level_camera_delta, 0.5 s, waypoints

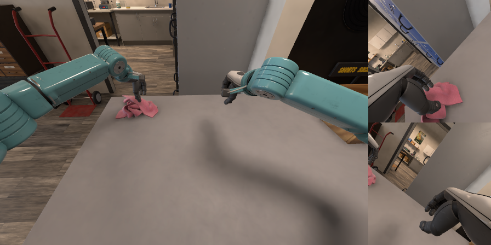R 150 285 443, -10 94 33, 0 -34 94, 25, tips 15 27 124, 21 67 126, 5 67 125. L -190 346 547, 1 100 5, -10 5 -99, 37, tips 15 -21 124, 21 -73 126, 4 -74 125. Base. Head 0 43. Camera 1284, 0 68 73, 100 0 0

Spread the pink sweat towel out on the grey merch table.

R499500500500500500499t500500500m500501500 L499500500500500500501t500500500i500501500m500500500 B500472500
